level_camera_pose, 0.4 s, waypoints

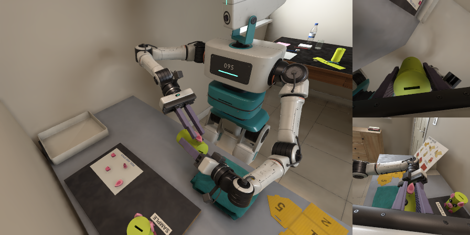R 52 432 451, 45 45 -77, -86 0 -51, 21. L 25 521 482, -51 14 85, -65 -71 -28, 69. Base. Camera 715, -3 62 78, 100 5 0
R513608363545545423414500449021 L506630371449514585435429472069 B500500500

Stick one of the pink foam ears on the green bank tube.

R513614363543545422413498450020 L506630371449514585435429472065
